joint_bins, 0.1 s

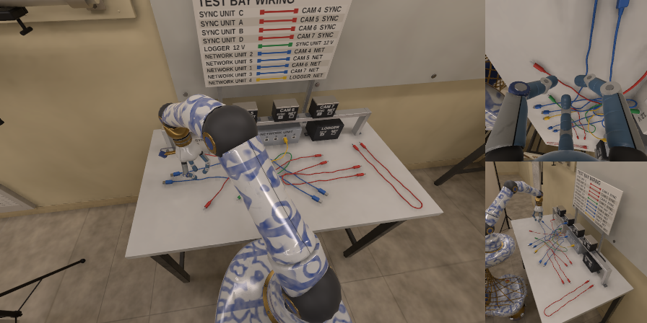R joints -29 43 4 78 -6 71 65, 501 247 907, -13 -15 -98, 85 -52 -4, 32, tips 0 -24 147, 21 12 147, -21 12 147. Torso joints 504. Base. Head -8 50. Camera 16 140 1524, 64 -9 -77, -14 -99 0

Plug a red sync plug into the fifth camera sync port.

127 123 124 137 134 123 147 57 128 128 128 128 128 128 128 128 128 128 128 128 128 128 128
